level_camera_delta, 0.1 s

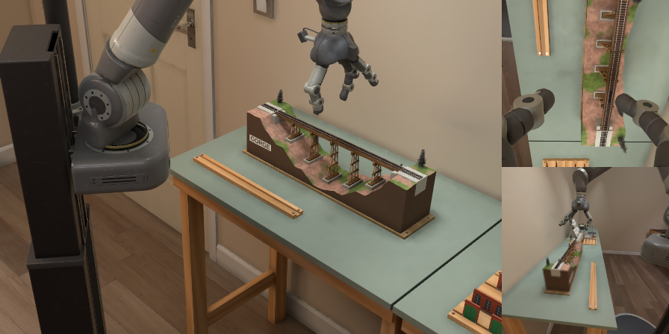R 198 761 1551, 3 100 2, 72 -4 69, 70, tips 0 -48 175, 30 124 157, 0 46 177, -30 124 157. Base. Camera 1048, 0 52 85, 100 -1 0

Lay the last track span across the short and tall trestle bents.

done
